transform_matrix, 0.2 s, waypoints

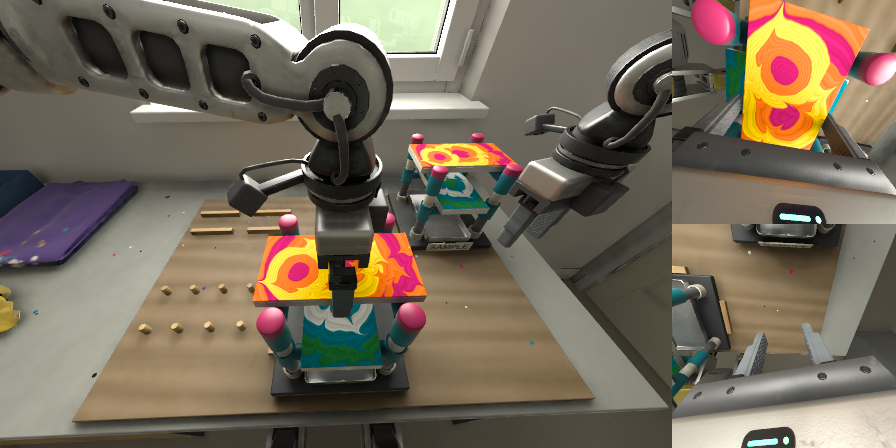R 345 -300 209, 0 0 -100, 26 -97 0, 50. L 294 -14 214, 0 1 -100, 100 0 0, 110. Base. Head -2 45. Camera 121 -3 463, 71 -3 -71, -4 -100 0
right matrix: 0.965 0.262 -0.002 0.345 0.262 -0.965 0.003 -0.300 -0.001 -0.003 -1.000 0.209; gripper: 0.050
left matrix: -0.001 1.000 -0.002 0.294 1.000 0.001 0.007 -0.014 0.007 -0.002 -1.000 0.214; gripper: 0.110
base: 0.000 0.000 0.000
head: -0.037 0.784

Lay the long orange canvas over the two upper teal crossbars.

right matrix: 0.965 0.263 0.000 0.345 0.263 -0.965 0.003 -0.300 0.000 -0.003 -1.000 0.209
left matrix: -0.001 1.000 -0.002 0.294 1.000 0.001 0.006 -0.014 0.006 -0.002 -1.000 0.219
